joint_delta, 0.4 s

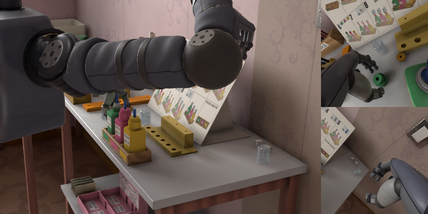R joints 144 78 -113 125 -93 84 -130, 440 -331 1143, 0 0 -100, 100 -9 0, 38, tips 15 21 125, 24 73 125, 6 73 125, -10 40 66, -21 39 60. L joints 39 41 -57 128 23 -92 64, 462 139 858, 0 0 -100, -100 0 0, 44, tips 15 -17 125, 24 -76 125, 6 -76 125, -10 -40 66, -21 -39 60. Torso joints 670. Base. Camera -428 -1013 1413, 65 68 -34, 73 -68 1

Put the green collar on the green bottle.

Rt500500500i500500500m500500500r500500500l500500500 L479501489484474529503500t500499500i500500500m500500500r500500500l500500499 B500500500
